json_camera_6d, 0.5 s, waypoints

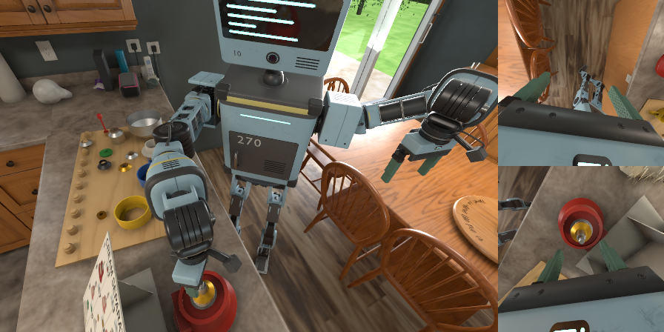R -115 251 536, -6 73 68, -15 67 -73, 68. L 410 20 609, -6 72 69, -96 15 -24, 110. Base. Camera 797, 6 -72 -69
{"right": {"position": [-0.115, 0.251, 0.536], "rotation": [0.987, 0.145, -0.068, -0.149, 0.671, -0.726], "gripper": 0.068}, "left": {"position": [0.410, 0.020, 0.609], "rotation": [0.272, 0.674, -0.686, -0.960, 0.147, -0.237], "gripper": 0.110}, "base": [0.000, 0.000, 0.000]}

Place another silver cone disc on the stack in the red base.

{"right": {"position": [-0.116, 0.250, 0.537], "rotation": [0.987, 0.145, -0.069, -0.149, 0.671, -0.726], "gripper": 0.068}, "left": {"position": [0.408, 0.019, 0.610], "rotation": [0.272, 0.674, -0.687, -0.960, 0.147, -0.236], "gripper": 0.110}, "base": [-0.041, -0.039, -0.076]}
